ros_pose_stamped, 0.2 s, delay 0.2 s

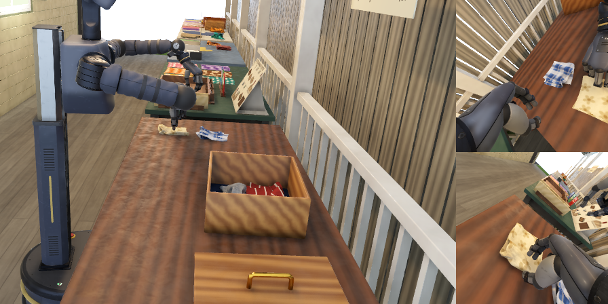R 401 205 49, 1 3 -100, 13 99 3, 32, tips 15 24 125, 24 71 125, 6 71 125, -10 40 66, -21 39 60. L 505 400 186, -1 0 -100, -82 58 1, 21, tips 16 -29 124, 23 -65 125, 7 -65 125, -10 -40 66, -21 -39 60. Base. Camera 192 -1923 686, 21 92 -33, 98 -19 8
right_pose: {position: {x: 0.4012, y: 0.2054, z: 0.0494}, orientation: {x: 0.066, y: 0.998, z: 0.016, w: 0.002}}
right_gripper: {position: 0.0319}
right_thumb: {thumb_x: 0.0151, thumb_y: 0.0237, thumb_z: 0.1247}
right_index: {index_x: 0.0238, index_y: 0.0706, index_z: 0.1253}
right_middle: {middle_x: 0.0063, middle_y: 0.0706, middle_z: 0.1252}
right_ring: {ring_x: -0.0098, ring_y: 0.0400, ring_z: 0.0659}
right_little: {little_x: -0.0210, little_y: 0.0395, little_z: 0.0598}
left_pose: {position: {x: 0.5045, y: 0.4004, z: 0.1858}, orientation: {x: 0.460, y: -0.888, z: -0.001, w: 0.003}}
left_gripper: {position: 0.0209}
left_thumb: {thumb_x: 0.0155, thumb_y: -0.0289, thumb_z: 0.1239}
left_index: {index_x: 0.0233, index_y: -0.0647, index_z: 0.1252}
left_middle: {middle_x: 0.0066, middle_y: -0.0648, middle_z: 0.1253}
left_ring: {ring_x: -0.0096, ring_y: -0.0399, ring_z: 0.0657}
left_little: {little_x: -0.0210, little_y: -0.0386, little_z: 0.0598}
base: {forward: 0.0000, left: 0.0000, turn_left: 0.000}

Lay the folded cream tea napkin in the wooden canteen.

right_pose: {position: {x: 0.4001, y: 0.2083, z: 0.0214}, orientation: {x: 0.061, y: 0.998, z: 0.016, w: 0.002}}
right_thumb: {thumb_x: 0.0152, thumb_y: 0.0235, thumb_z: 0.1247}
right_middle: {middle_x: 0.0063, middle_y: 0.0701, middle_z: 0.1252}
right_ring: {ring_x: -0.0098, ring_y: 0.0399, ring_z: 0.0657}
right_little: {little_x: -0.0207, little_y: 0.0395, little_z: 0.0599}
left_pose: {position: {x: 0.5047, y: 0.4003, z: 0.1858}, orientation: {x: 0.460, y: -0.888, z: -0.001, w: 0.003}}
left_gripper: {position: 0.0211}
left_index: {index_x: 0.0233, index_y: -0.0648, index_z: 0.1252}
left_middle: {middle_x: 0.0061, middle_y: -0.0650, middle_z: 0.1257}
left_little: {little_x: -0.0212, little_y: -0.0391, little_z: 0.0594}
